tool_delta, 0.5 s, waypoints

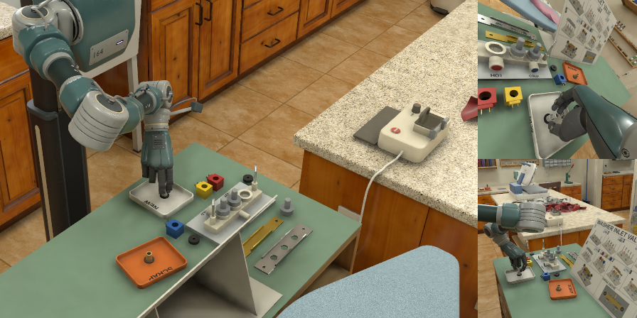R -124 1151 1440, 0 100 1, 14 1 -99, 22, tips 15 28 124, 23 65 126, 6 65 125, -9 40 66, -21 39 60. Base. Camera 2045, 3 59 80, 100 -5 0

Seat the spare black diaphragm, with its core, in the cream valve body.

R500500514500500500499t500501500i500498500m500500500r500500500l501500500 B500500500
